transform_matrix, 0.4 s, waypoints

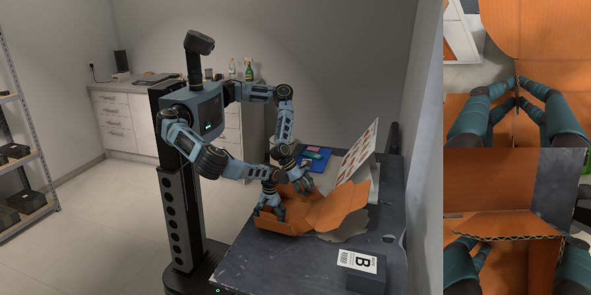R 420 -92 17, -1 1 -100, -100 0 1, 85, tips 18 -54 131, 19 47 132, -19 47 132, -19 -52 131. L 536 94 69, 63 1 -78, 2 -100 1, 0, tips 19 7 130, 19 -7 131, -19 -7 129, -19 7 130. Base. Camera 829 -1134 856, -47 78 -41, 87 48 -7
right matrix: -0.003 -1.000 -0.007 0.420 -1.000 0.003 0.010 -0.092 -0.010 0.007 -1.000 0.017; gripper: 0.085; thumb: 0.018 -0.054 0.131; index: 0.019 0.047 0.132; middle: -0.019 0.047 0.132; ring: -0.019 -0.052 0.131
left matrix: 0.778 0.023 0.628 0.536 0.022 -1.000 0.010 0.094 0.628 0.006 -0.779 0.069; gripper: 0.000; thumb: 0.019 0.007 0.130; index: 0.019 -0.007 0.131; middle: -0.019 -0.007 0.129; ring: -0.019 0.007 0.130
base: 0.000 0.000 0.000

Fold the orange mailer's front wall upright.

right matrix: 0.001 -0.999 -0.037 0.418 -1.000 -0.001 0.006 -0.094 -0.006 0.037 -0.999 0.008; gripper: 0.090; thumb: 0.018 -0.054 0.132; index: 0.019 0.053 0.131; middle: -0.019 0.051 0.131
left matrix: 0.778 0.022 0.628 0.537 0.019 -1.000 0.012 0.094 0.628 0.003 -0.778 0.069; thumb: 0.019 0.001 0.128; index: 0.019 0.002 0.125; middle: -0.019 -0.026 0.130; ring: -0.019 0.026 0.132
